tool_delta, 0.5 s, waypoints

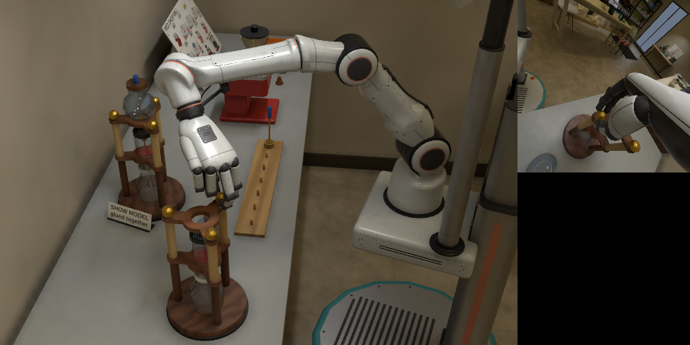R -95 919 1173, 0 100 -1, 55 -1 -84, 25, tips 22 44 177, 34 87 178, 9 93 178, -14 57 94, -30 56 84. Base. Camera 1244, 0 59 81, 100 1 0

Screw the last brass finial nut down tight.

R500500500500500500479t501520495i498491497m500492497r500500494l501501495 B500500500
